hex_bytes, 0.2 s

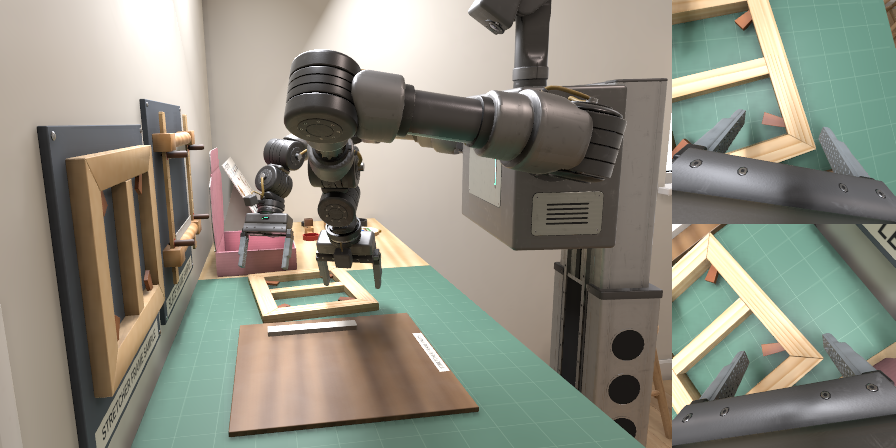R -184 333 1232, -11 88 -46, -97 1 25, 100. L 25 332 1072, 11 88 46, 97 1 -24, 100. Base. Camera 388, 0 19 98, 100 3 0

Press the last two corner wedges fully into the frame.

8258528197B880786616C82384B8187B6801873178800800800
